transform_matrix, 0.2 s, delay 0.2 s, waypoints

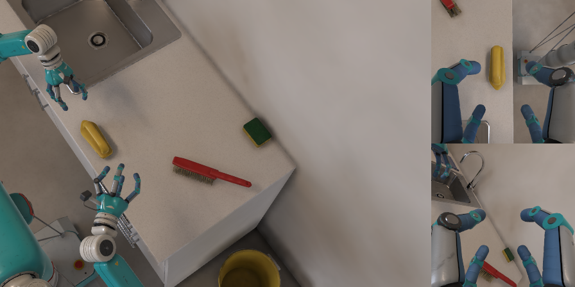R 414 -150 388, 74 66 -7, 66 -75 -4, 64, tips 0 -39 123, 39 0 123, 0 39 123, -39 0 123. L 440 200 249, 0 -53 -85, -70 -60 38, 80, tips 0 47 123, 46 0 123, 0 -46 123, -47 0 123. Camera 222 -621 1775, 30 26 -92, 80 -59 9
right matrix: 0.078 0.663 0.745 0.414 0.020 -0.748 0.663 -0.150 0.997 -0.037 -0.071 0.388; gripper: 0.064; thumb: 0.000 -0.039 0.123; index: 0.039 0.000 0.123; middle: 0.000 0.039 0.123; ring: -0.039 0.000 0.123
left matrix: 0.711 -0.703 -0.004 0.440 -0.600 -0.604 -0.525 0.200 0.367 0.376 -0.851 0.249; gripper: 0.080; thumb: 0.000 0.047 0.123; index: 0.046 0.000 0.123; middle: 0.000 -0.046 0.123; ring: -0.047 0.000 0.123

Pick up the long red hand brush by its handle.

right matrix: 0.077 0.663 0.745 0.414 0.019 -0.748 0.664 -0.151 0.997 -0.037 -0.070 0.379; gripper: 0.063; thumb: 0.000 -0.038 0.123; index: 0.038 0.000 0.123; middle: 0.000 0.038 0.123; ring: -0.038 0.000 0.123
left matrix: 0.714 -0.700 -0.010 0.440 -0.599 -0.604 -0.526 0.200 0.362 0.382 -0.850 0.250; thumb: 0.000 0.046 0.123; middle: 0.000 -0.047 0.123
